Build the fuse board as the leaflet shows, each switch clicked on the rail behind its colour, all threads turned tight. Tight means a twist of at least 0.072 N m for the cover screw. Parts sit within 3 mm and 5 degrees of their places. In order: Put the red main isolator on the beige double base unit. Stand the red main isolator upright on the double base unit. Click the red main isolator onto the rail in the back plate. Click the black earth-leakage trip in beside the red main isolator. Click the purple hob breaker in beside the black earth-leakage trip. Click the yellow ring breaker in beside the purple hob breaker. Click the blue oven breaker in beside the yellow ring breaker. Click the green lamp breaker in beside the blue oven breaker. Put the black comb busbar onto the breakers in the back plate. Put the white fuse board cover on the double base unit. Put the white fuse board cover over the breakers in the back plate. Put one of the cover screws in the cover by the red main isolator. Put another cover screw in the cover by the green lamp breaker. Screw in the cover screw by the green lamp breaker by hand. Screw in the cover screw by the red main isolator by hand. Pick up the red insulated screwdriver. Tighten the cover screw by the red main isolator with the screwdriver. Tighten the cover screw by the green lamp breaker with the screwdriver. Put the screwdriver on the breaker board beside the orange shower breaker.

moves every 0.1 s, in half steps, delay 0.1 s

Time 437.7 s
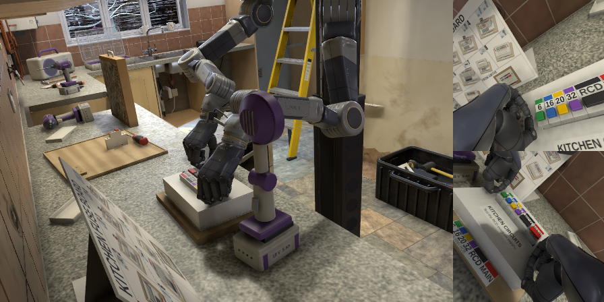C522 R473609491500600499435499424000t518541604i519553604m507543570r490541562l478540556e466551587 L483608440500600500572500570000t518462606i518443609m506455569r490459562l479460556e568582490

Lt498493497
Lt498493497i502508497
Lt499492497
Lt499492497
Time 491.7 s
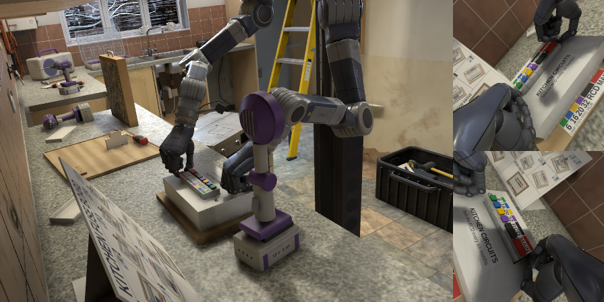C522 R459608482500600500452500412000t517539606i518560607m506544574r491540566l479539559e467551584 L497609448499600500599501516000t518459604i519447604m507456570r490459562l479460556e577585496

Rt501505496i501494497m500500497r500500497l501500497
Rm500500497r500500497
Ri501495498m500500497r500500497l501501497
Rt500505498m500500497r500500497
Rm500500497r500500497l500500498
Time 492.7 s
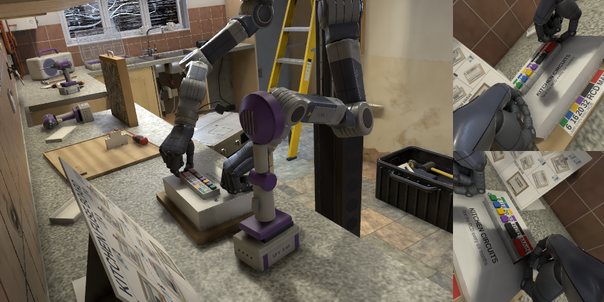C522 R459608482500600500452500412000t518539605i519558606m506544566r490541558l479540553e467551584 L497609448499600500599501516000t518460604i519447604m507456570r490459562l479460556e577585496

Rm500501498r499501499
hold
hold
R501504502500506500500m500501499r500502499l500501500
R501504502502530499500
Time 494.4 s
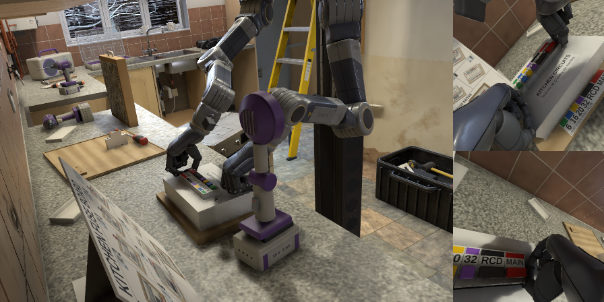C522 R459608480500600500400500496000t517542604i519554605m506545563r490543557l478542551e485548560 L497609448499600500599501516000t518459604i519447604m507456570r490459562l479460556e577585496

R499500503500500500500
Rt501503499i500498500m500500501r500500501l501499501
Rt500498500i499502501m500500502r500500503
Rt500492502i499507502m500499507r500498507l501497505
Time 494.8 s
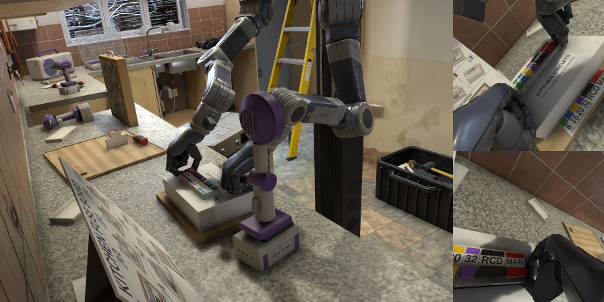C522 R460608480500600500400500496000t517542605i519553606m506544563r490543557l478542552e485548560 L497609448499600500599501516000t518459604i519447604m507456570r490459562l479460556e577585496

Rt500490503i499508502m500499510r500498508l500498505
Rt501490503i499508503r500498506
Rt501493501i499506502m500500505
Rt501494501r500500502l500500502
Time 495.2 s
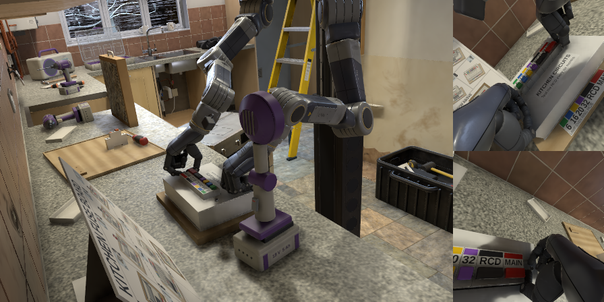C522 R459608481500600500400500497002t517535606i518560607m506543572r490541565l478539556e485548560 L497609448499600500599501516000t518459604i519447604m507456570r490459562l479460556e577585496

Rr500500501
Rt500499500i499501501l501500502
Rt500503499i500497500m500500499r500500499
Rt501506498i501495498m500500497r500500497l501501498
Rt501507497i501494497
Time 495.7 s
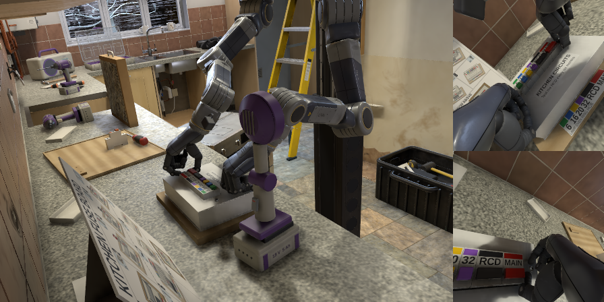C522 R459608481500600500400500497005t517532606i518561607m507543574r490540566l479539559e485548560 L497609448499600500599501516000t518460604i519447604m507456570r490459562l479460556e577585496

Rt500499500i500502501m500500501r500500501l500500501
R502498499i499504503
Rt499496502i499505503
Rt500497502i499504503
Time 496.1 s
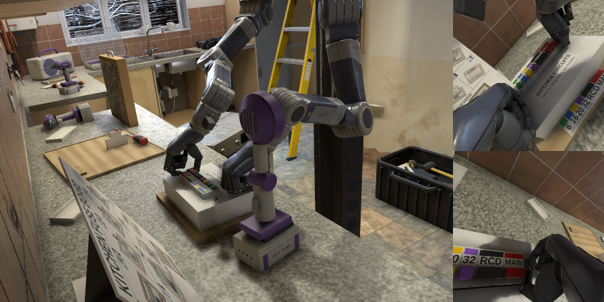C522 R459608481500600500400500497002t517534605i518560607m507543574r490540566l479539559e485548560 L497609448499600500599501516000t518460604i519447604m507456570r490459562l479460556e577585496

hold
Ri499503502
Rt500498501
R500502500500496500500
R498502501500476500500
R498502501500458500500t501499501
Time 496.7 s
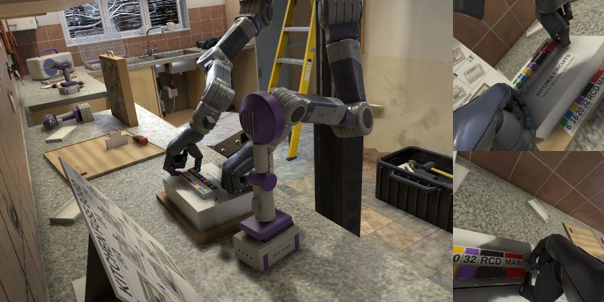C522 R459608480500600500400500495005t517532607i518561608m507543574r490540566l479539559e485548561 L497609448499600500599501516000t518460604i519447604m507456570r490459562l479460556e577585496

R497502502502450499500t501501500
R497502502502446499500
R497504502500442500500
R497502502500440500500t500501499i500501501
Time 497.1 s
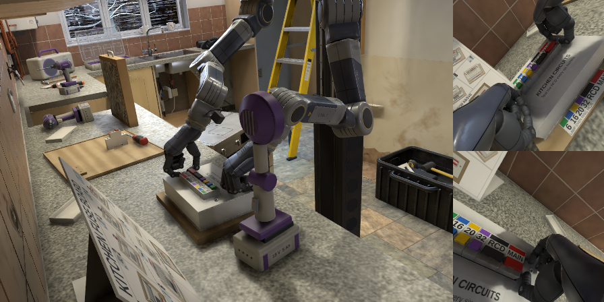C522 R459608480500600500410500456006t518532607i518562608m507543574r490540566l479539559e477551570 L497609448499600500599501516000t518460604i519447604m507456570r490459562l479460556e577585496

R498502501500440500500i500500501
R500502500499438498500
R500502500499438498500
R498502501500452500500
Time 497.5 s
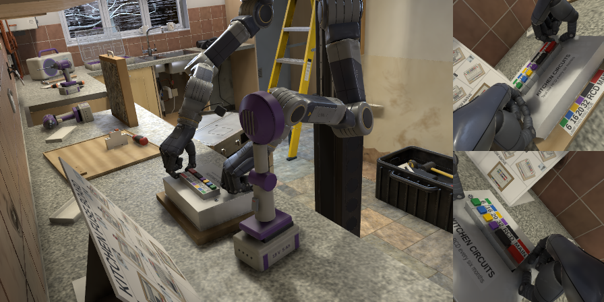C522 R458608480500600500440500420005t518532607i518562608m507543574r490540566l479539559e472554580 L497609448499600500599501516000t518460604i519447604m507456570r490459562l479460556e577585496

R498502501500478500500
Rt499501500i499500500
hold
Ri500499500
hold
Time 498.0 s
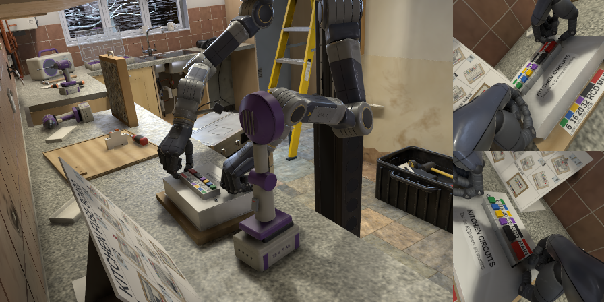C522 R458608480500600500453500412005t518532607i518562608m507543574r490540566l479539559e470554582 L497609448499600500599501516000t518460604i519447604m507456570r490459562l479460556e577585496

R499502503i500499500
Rt499502499
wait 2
Rt500499500i501495500
hold
Ri500495500
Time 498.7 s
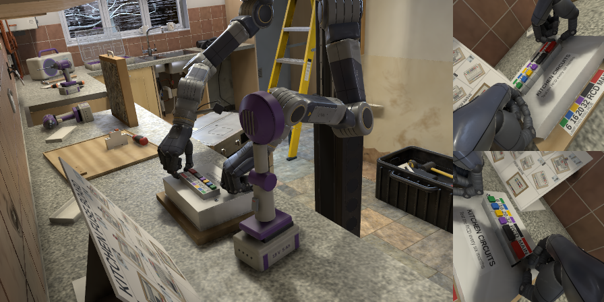C522 R458608481500600500453500412004t517533606i518561608m507543574r490540566l479539559e470554583 L497609448499600500599501516000t518460604i519447604m507456570r490459562l479460556e577585496

Ri500495500
Ri500495500
Rt500501500i500500499
Rt500504499i500499499m500500499r500500499
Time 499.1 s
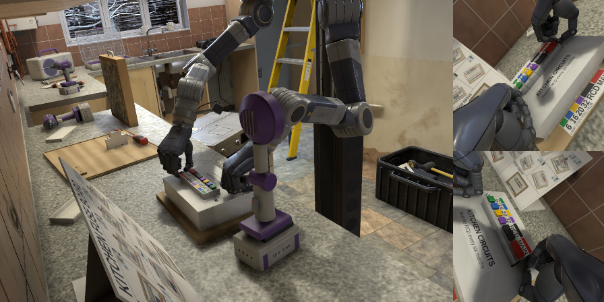C522 R458608481500600500453500412002t517532607i519553608m507543574r490540566l479539559e470554583 L497609448499600500599501516000t518460604i519447604m507456570r490459562l479460556e577585496

R500502500t501506497i501497497m500500497r500500497l500500497
Rt501507497i501495497
Rm500500497r500500497
R500502500t500507497i501494498m500500497r500500497l501501498
Ri501495498m500500497l501501498
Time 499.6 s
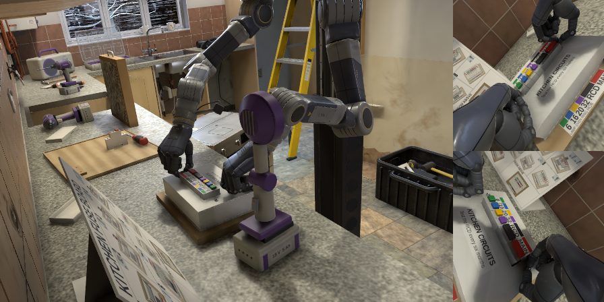C522 R458608481500600500453500412000t518534606i519553606m507543571r490540563l479539557e470554583 L497609448499600500599501516000t518460604i519447604m507456570r490459562l479460556e577585496

Rm500500497r500500497l501501498
Rm500500497r500500497l500500498
R500504500m500500497l500500498
Rm500500497r500501497l500500498
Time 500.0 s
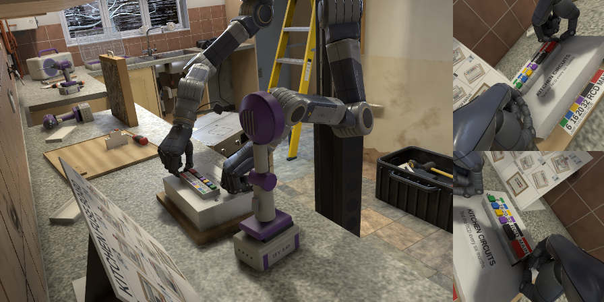C522 R458608481500600500453500412000t518535606i519553607m507543567r490540560l479541554e470554583 L497609448499600500599501516000t518460604i519447604m507456570r490459562l479460556e577585496

hold
hold
R500502500m500501499r499501499l500501499
hold
hold
hold
R500504500
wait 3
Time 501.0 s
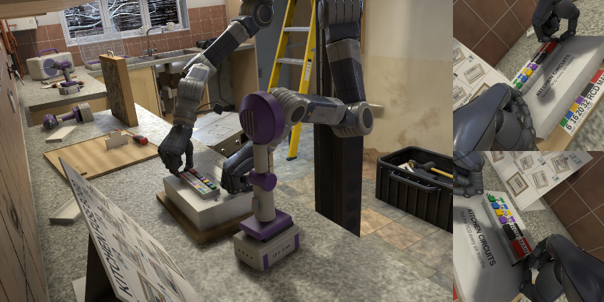C522 R458608481500600500453500412000t518535606i519553606m507544563r490542556l478542551e470554583 L497609448499600500599501516000t518459604i519447604m507456570r490459562l479460556e577585496

hold
R501502502500504500500
R501502502500512500500
R500504500500518500500
R500504500500522500500
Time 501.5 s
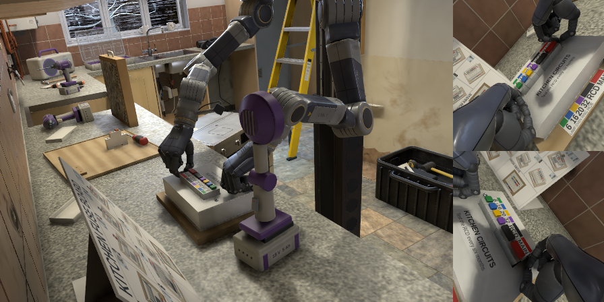C522 R458608481500600500447500415000t518535606i519553606m507544563r490542556l478542551e470555583 L497609448499600500599501516000t518460604i519447604m507456570r490459562l479460556e577585496

R498502501501522502500
R498502501501522502500
R501502502500522500500
R501504502500522500500
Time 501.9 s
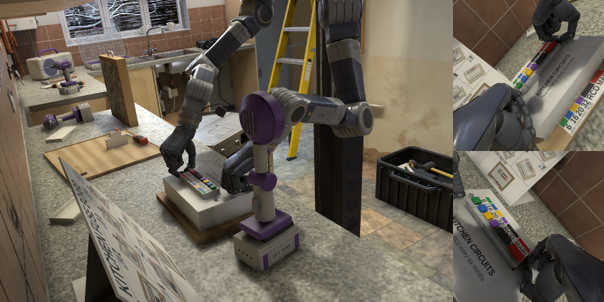C522 R458608481500600500436500423000t518535606i519553606m507544563r490542556l478542551e472555580 L497609448499600500599501516000t518459604i519447604m507456570r490459562l479460556e577585496

R500504500502520499500
R500500500500492500500
hold
Ri500496499m500501499r500501499
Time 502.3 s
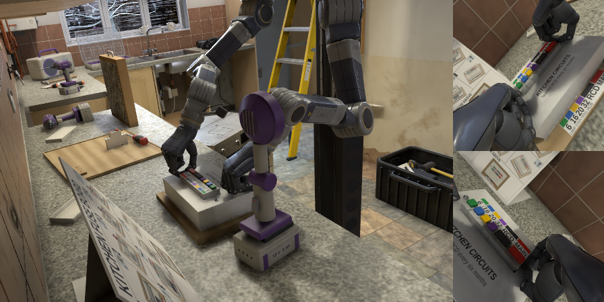C522 R459608480500600499432500427000t518537604i520550606m507544563r490542556l478542551e473555579 L497609448499600500599501516000t518459604i519447604m507456570r490459562l479460556e577585496

Rt500505499
Ri501496499
R501500502t500502499i501498499
Rt500499500i500501500m500499501r500499500
Rt500497500i499503500
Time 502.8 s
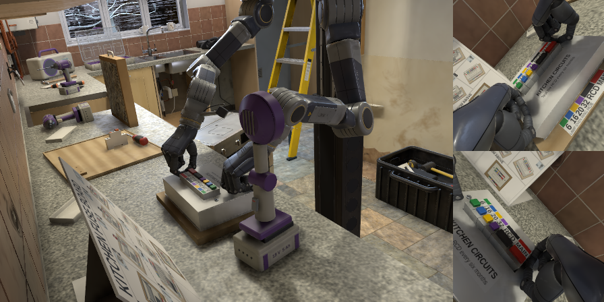C522 R459608480500600500432500426000t519539605i520549606m507545562r490543556l478542551e473556579 L497609448499600500599501516000t518459604i519447604m507456570r490459562l479460556e577585496

R498500501t500496500i499504500
Rt500495500i499504500
Rt500496501i500504500
Rt500499500i500503500
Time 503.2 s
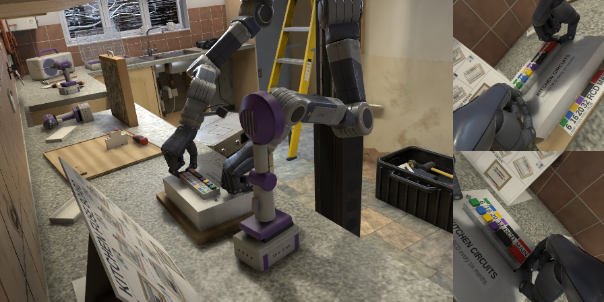C522 R459608480500600500432500427000t519534605i519553606m507544563r490542556l478542551e473556579 L497609448499600500599501516000t518460604i519447604m507456570r490459562l479460556e577585496

Rt500502500i500502500r500500501l500500501
Rt499501500i499504501m500499505r500499504l500499501
Rt499500501i499504502m500499507r500499503l501498505
Rt499499501m500499507r500499506l500499503
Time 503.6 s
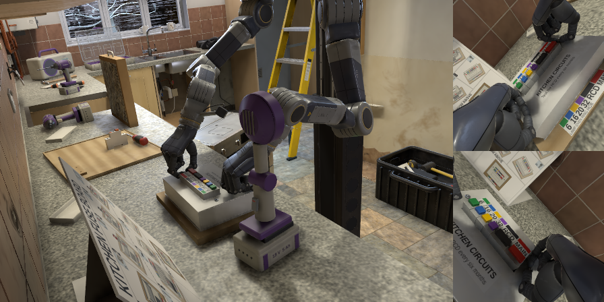C522 R459608481500600499432500427001t518534605i519557606m507544564r490541557l478541552e473556579 L497609448499600500599501516000t518460604i519447604m507456570r490459562l479460556e577585496

Ri499502501m499500505l500499502
Ri500502501r500500504l500500502
Ri500502501
hold
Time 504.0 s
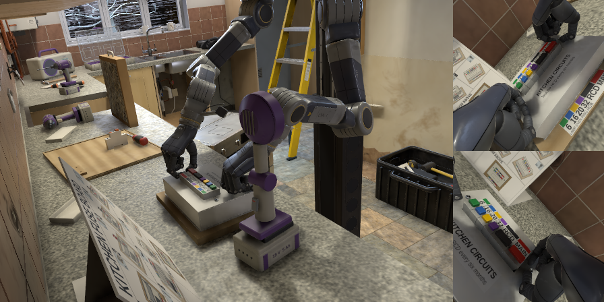C522 R459608480500600499432499427003t518534606i518560607m506543572r490540564l478540556e473556579 L497609448499600500599501516000t518460604i519447604m507456570r490459562l479460556e577585496

Ri499502501r500500501l500500502
R500500500
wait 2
R501500502
R501500502500496500500
R498500501500482500500
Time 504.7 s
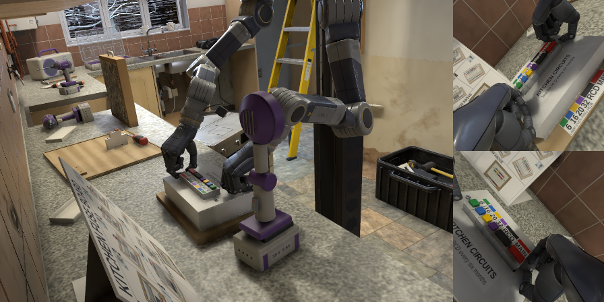C522 R459608480500600499432500427004t518534606i518561608m506543572r490540565l478540558e473556579 L497609448499600500599501516000t518460604i519447604m507456570r490459562l479460556e577585496

R498500501500466500500
R498500501500462500500
R497500499500476500500
R497500499i500499500
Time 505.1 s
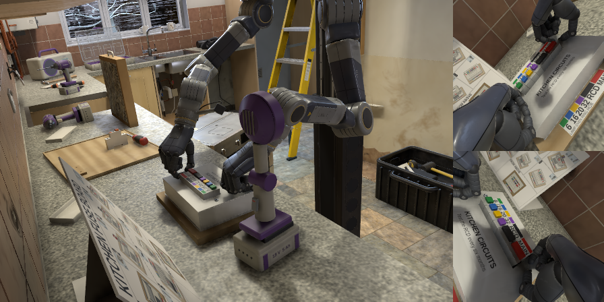C522 R458608481500600500451500413004t518533606i518562608m506543572r490540565l478540558e471556582 L497609448499600500599501516000t518460604i519447604m507456570r490459562l479460556e577585496

hold
R498500501500500500500
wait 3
Rt499500500i501495500m500500502r500500501l501499501
hold
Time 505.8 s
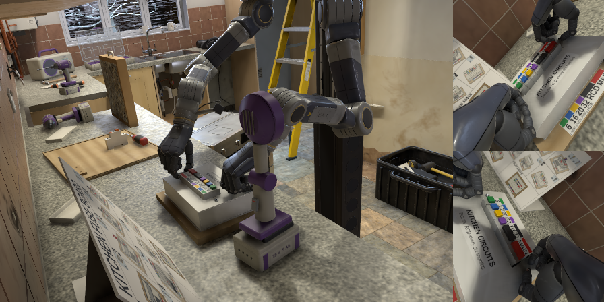C522 R458608481500600499452500412005t518533606i518561608m506543572r490540565l478540558e471556583 L497609448499600500599501516000t518460604i519447604m507456570r490459562l479460556e577585496

Ri501495500
Ri500495500
Ri500495500
Rt500501500i500497500
